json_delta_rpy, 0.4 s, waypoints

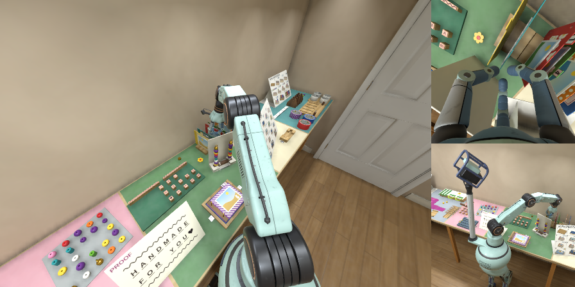R 539 -373 180, 12 17 -98, 4 -98 -17, 18, tips 0 -16 146, 15 8 146, -16 9 146. Base. Camera 28 149 741, 51 -54 -67, -73 -69 0

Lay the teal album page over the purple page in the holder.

{"arm": {"position": {"x": -0.8, "y": -0.6, "z": -5.9}, "rotation": {"roll": -0.1, "pitch": -0.5, "yaw": -0.3}, "grip": 0.12, "thumb": {"thumb_x": 0.0, "thumb_y": -0.4, "thumb_z": 0.3}, "index": {"index_x": -0.5, "index_y": -0.5, "index_z": -0.3}, "middle": {"middle_x": 0.5, "middle_y": -0.5, "middle_z": -0.3}}, "base": {"forward": 0.0, "left": 0.3, "turn_left": 0.0}}
